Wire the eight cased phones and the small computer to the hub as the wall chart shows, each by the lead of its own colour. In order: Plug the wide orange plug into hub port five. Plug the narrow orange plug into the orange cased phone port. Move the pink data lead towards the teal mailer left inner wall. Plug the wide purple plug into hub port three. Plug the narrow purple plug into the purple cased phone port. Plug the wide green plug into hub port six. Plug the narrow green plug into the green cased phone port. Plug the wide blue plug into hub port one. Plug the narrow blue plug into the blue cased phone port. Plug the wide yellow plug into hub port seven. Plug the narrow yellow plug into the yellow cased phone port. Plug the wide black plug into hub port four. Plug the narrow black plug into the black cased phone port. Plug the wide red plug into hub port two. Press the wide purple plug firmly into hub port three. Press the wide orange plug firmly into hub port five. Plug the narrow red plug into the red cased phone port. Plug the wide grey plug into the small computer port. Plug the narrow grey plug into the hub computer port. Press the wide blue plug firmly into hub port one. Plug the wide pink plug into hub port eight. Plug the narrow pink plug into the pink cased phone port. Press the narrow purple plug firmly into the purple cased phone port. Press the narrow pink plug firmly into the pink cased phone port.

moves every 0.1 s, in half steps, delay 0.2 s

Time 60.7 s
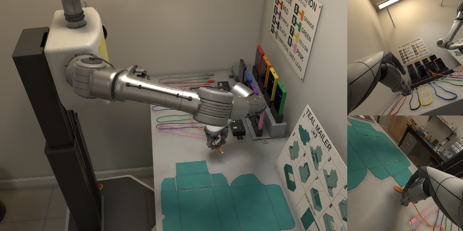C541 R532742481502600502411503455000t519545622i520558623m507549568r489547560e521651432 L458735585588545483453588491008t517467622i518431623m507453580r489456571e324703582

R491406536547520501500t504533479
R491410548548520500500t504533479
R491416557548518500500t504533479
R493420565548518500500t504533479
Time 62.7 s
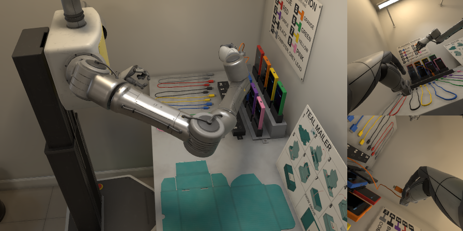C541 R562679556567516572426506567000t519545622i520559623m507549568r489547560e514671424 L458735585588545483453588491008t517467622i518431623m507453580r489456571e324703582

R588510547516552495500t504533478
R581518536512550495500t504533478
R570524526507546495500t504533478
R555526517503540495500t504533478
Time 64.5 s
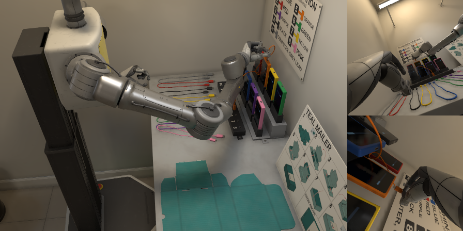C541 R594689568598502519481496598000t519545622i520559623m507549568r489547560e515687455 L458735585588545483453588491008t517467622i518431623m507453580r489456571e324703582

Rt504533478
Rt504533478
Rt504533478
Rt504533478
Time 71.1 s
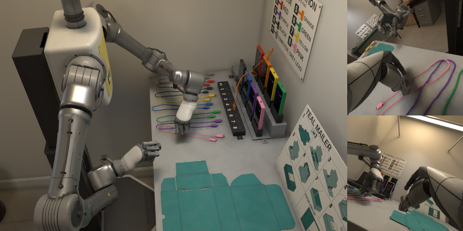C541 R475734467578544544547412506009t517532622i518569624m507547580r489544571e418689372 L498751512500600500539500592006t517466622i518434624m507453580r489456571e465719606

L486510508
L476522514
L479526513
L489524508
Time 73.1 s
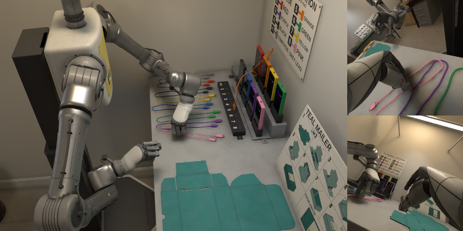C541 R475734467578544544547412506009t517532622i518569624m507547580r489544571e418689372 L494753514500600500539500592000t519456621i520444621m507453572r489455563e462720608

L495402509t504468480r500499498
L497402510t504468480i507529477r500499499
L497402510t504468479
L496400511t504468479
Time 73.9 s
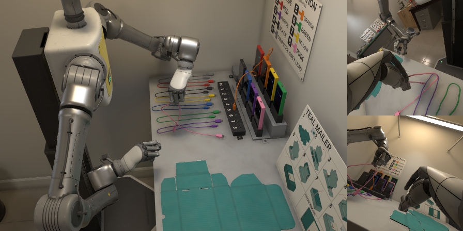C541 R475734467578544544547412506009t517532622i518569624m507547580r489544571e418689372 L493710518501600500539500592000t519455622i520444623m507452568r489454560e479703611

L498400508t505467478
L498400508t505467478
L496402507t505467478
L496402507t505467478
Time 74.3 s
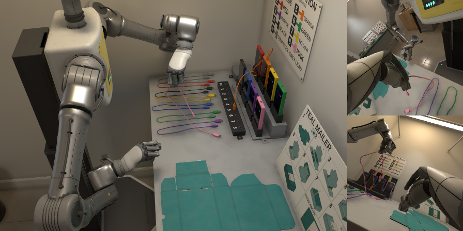C541 R475734467578544544547412506009t517532622i518569624m507547580r489544571e418689372 L493692520501600500539500592000t519455622i520444623m507452568r489454560e486694610

L496402507t505467478e535432487
L496402507t505467478
L496402507t505467477e529410502
L496402507t505467477e523394515
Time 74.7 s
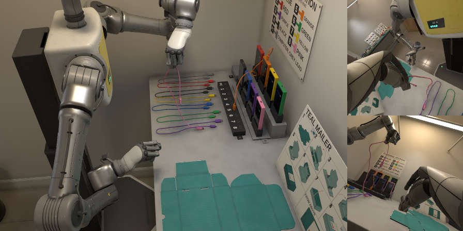C541 R475734467578544544547412506009t517533622i518569624m507547580r489544571e418689372 L493671521501600500539500592000t519454622i520444623m507452568r489454560e494678608

L496402507t505467477
L496412507t505467477
L497426505t505467477
L497444505t505467477
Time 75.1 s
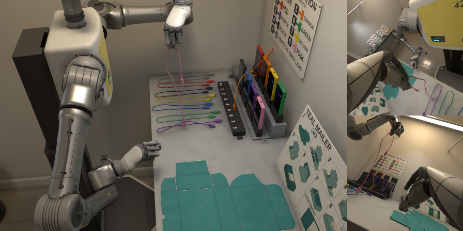C541 R475734467578544544547412506009t517532622i518569624m507547580r489544571e418689372 L493650522501600500539500592000t519454622i520444623m507452568r489454560e500658609

L497460505t505467477
L498478503t505467477
Lt505467477
Lt505467477
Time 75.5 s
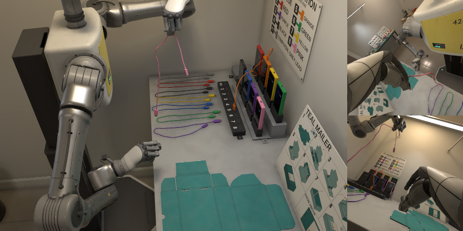C541 R475734467578544544547412506009t517532622i518569624m507547580r489544571e418689372 L493640522500600500539500592000t519454622i520444623m507452568r489454560e501647608

Lt505467477
Lt505467477
Lt505467477
Lt505467477
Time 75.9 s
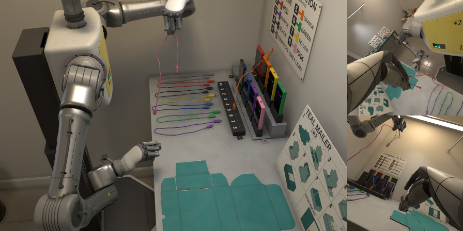C541 R475734467578544544547412506009t517532622i518569624m507547580r489544571e418689372 L493640522500600500539500592000t519454622i520444623m507452568r489454560e501647608

Lt505467477
Lt505467477
Lt505467477
Lt505467477
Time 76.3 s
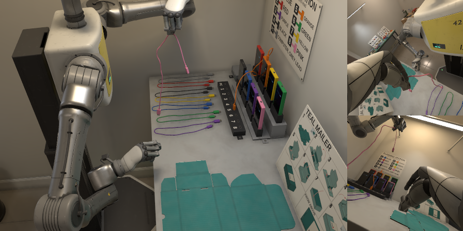C541 R475734467578544544547412506009t517532622i518569624m507547580r489544571e418689372 L493640522500600500539500592000t519454622i520444623m507452568r489454560e501647608

Lt505467477
Lt505467477
Lt505467477
Lt505467477
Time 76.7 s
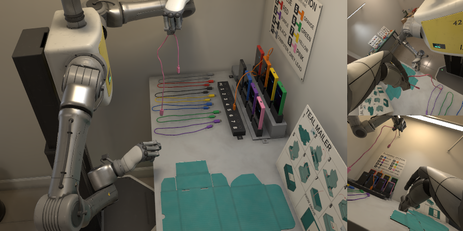C541 R475734467578544544547412506009t517532622i518569624m507547580r489544571e418689372 L493640522500600500539500592000t519454622i520444623m507452568r489454560e501647608

Lt505467477
Lt505467477
Lt505467477
Lt505467477
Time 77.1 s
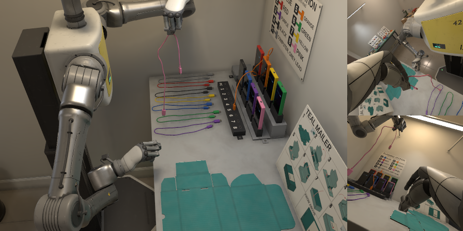C541 R475734467578544544547412506009t517532622i518569624m507547580r489544571e418689372 L493640522500600500539500592000t519454622i520444623m507452568r489454560e501647608

Lt505467477
Lt505467477
Lt505467477
Lt505467477
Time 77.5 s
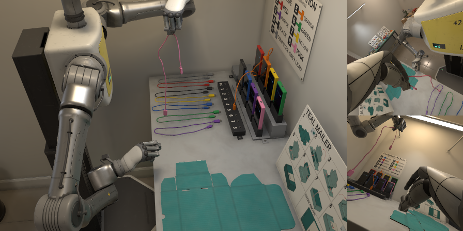C541 R475734467578544544547412506009t517532622i518569624m507547580r489544571e418689372 L493640522500600500539500592000t519454622i520444623m507452568r489454560e501647608

Lt505467477
Lt505467477
Lt505467477
Lt505467477
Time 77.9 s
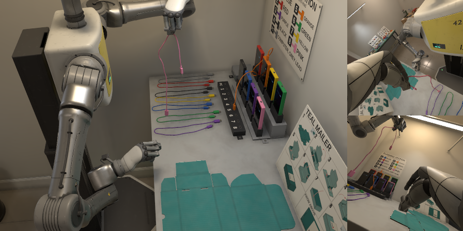C541 R475734467578544544547412506009t517533622i518569624m507547580r489544571e418689372 L493640522500600500539500592000t519454622i520444623m507452568r489454560e501647608

Lt505467477
Lt505467477
Lt505467477
Lt505467477
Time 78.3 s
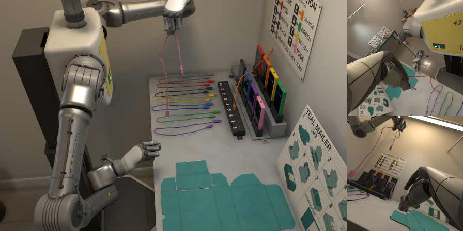C541 R475734467578544544547412506009t517532622i518569624m507547580r489544571e418689372 L493640522500600500539500592000t519454622i520444623m507452568r489454560e501647608

Lt505467477
Lt505467477
Lt505467477
Lt505467477
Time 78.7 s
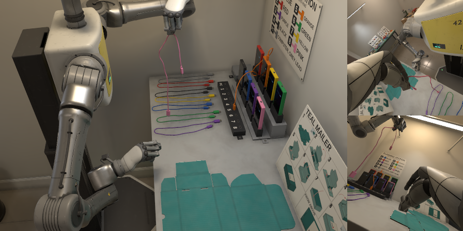C541 R475734467578544544547412506009t517532622i518569624m507547580r489544571e418689372 L493640522500600500539500592000t519454622i520444623m507452568r489454560e501647608

Lt505467477
Lt505467477
Lt505467477
Lt505467477
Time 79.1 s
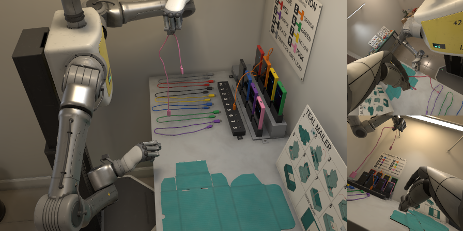C541 R475734467578544544547412506009t517532622i518569624m507547580r489544571e418689372 L493640522500600500539500592000t519454622i520444623m507452568r489454560e501647608

Lt505467477
Lt505467477
Lt505467477
L508500498498500499500t505467477
L525500491496498500500t505467477
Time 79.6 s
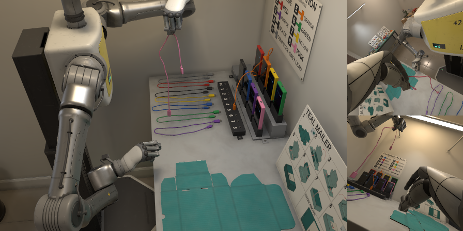C541 R475734467578544544547412506009t517532622i518569624m507547580r489544571e418689372 L493640522500600500539500592000t519454622i520444623m507452568r489454560e501647608

L548502483493494501500t505467477
L567504474488494500500t505467477
L579504469487492499500t505467477
L585504467487492499500t505467477
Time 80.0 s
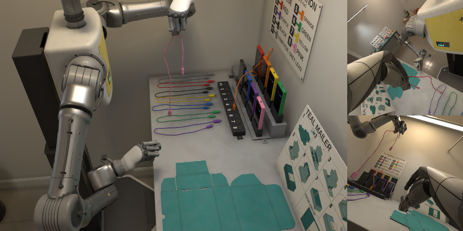C541 R475734467578544544547412506009t517532622i518569624m507547580r489544571e418689372 L500640519500600496536503593000t519454622i520444623m507452568r489454560e502650605

L586506465485492498500t505467477
L588506466485492498500t505467477
L588506466485490498500t505467477
L588504466485490498500t505467477
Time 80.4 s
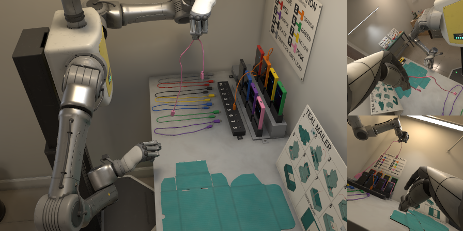C541 R475734467578545544547412506009t517532622i518569624m507547580r489544571e418689372 L516641512499599488532512594000t519454622i520444623m507452568r489454560e503652601

L588504466486490497500t505467477
L587504464486492497500t505467477
L587504464485492498500t505467477
L588504465485490498500t505467477
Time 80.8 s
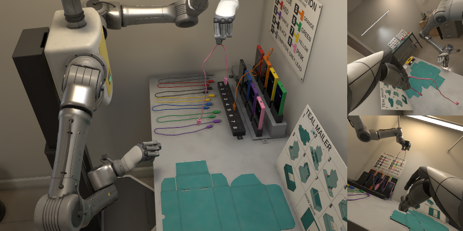C541 R475734467578545544547412506009t517532622i518569624m507547580r489544571e417689372 L536643504500597478526522594000t519454622i520444623m507452568r489454560e505653593

L588504466485490498500t505467477
L588504466486490497500t505467477
L581512465485490498500t505467477
L571520464483490497500t505467477
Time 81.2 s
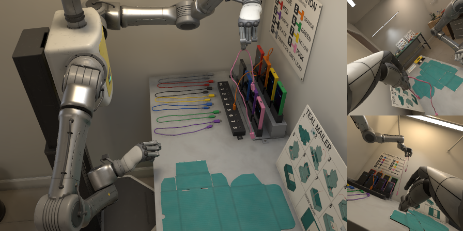C541 R475734467578545544547412506009t517532622i518569624m507547580r489544571e417689372 L555644496501595468520531593000t519454622i520444623m507452568r489454560e506650582

L532538472t505467477
L480556487496498495500t505467477
L442566502499508493500t505467477
L430564511503520490500t505467477
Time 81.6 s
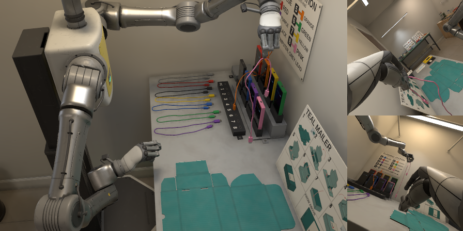C541 R475734467578545544547412506009t517532622i518569624m507547580r489544571e417689372 L568651488503591459515540590000t519454622i520444623m507452568r489454560e506653574

L429564513506528490500t505467477e492542535
L430564514509530489500t505467477e492528539
L429564516509530489500t505467477e492524539
L428564517508530491500t505467477e490532531
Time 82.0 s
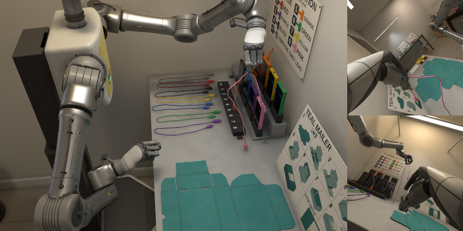C541 R475734467578545544547412506009t517532622i518569624m507547580r489544571e417689372 L556663489504592461528537589000t519454622i520444623m507452568r489454560e504664580

L428564517509530491500t505467477e488536521
L429564516508528493500t505467477e487540516
L430564514507526492500t505467477
L431566512506524494500t505467477
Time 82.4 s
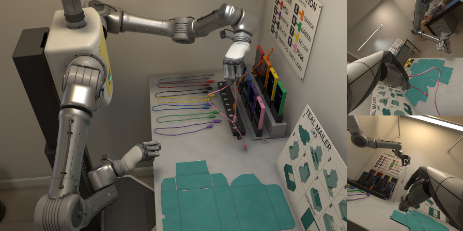C541 R475734467578545544547412506009t517532622i518569624m507547580r489544571e417689372 L540679493504594466551527581000t519454622i520444623m507452568r489454560e501673589

L430566511507524495500t505467477
L429568513507524495500t505467477
L430566511506524494500t505467477e484528521
L431566509506522494500t505467477e484524521
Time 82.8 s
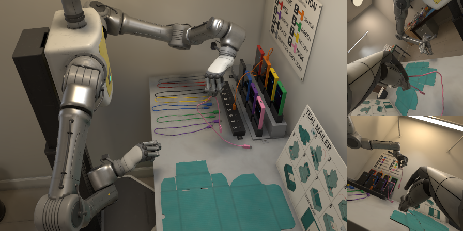C541 R475734467578545544547412506009t517533622i518569624m507547580r489544571e417689372 L528692495503595469564522574000t519454622i520444623m507452568r489454560e498681592

L430566507505518496500t505467477
L429568504504512497500t505467477
L430570502503510499500t505467477
L430568502503508499500t505467477
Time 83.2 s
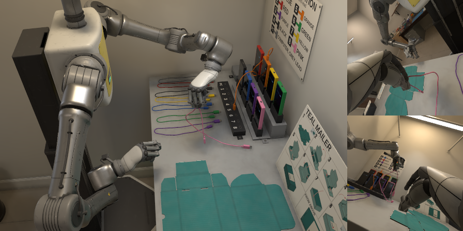C541 R475734467578544544547412506009t517532622i518569624m507547580r489544571e418689372 L511708496503596473576515563000t519454622i520444623m507452568r489454560e492690597

L431570500501506498500t505467477
L434572500500504500500t505467477
L436574501500502500500t505467477
L438576500t505467477
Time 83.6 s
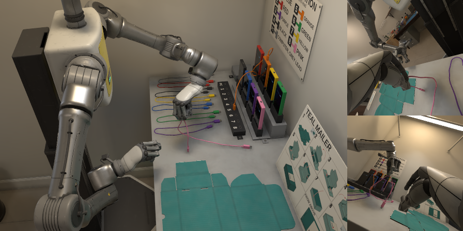C541 R475734467578545544547412506009t517532622i518569624m507547580r489544571e418689372 L497724496503597474579513559000t519454622i520444623m507452568r489454560e485701599

L440578501t505467477
L441578499t505467477
L445574499t505467477
L454568500t505467477
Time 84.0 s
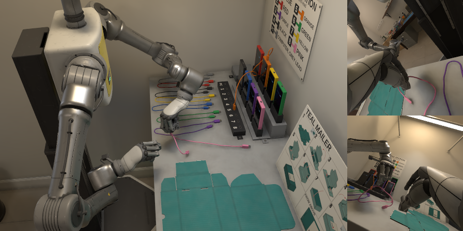C541 R475734467578545544547412506009t517532622i518569624m507547580r489544571e418689372 L486738496503597474580513559000t519454622i520444623m507452568r489454560e478709601

L465556501t505467477
L477544501t505467477
L486526501t505467477
Lt505467477
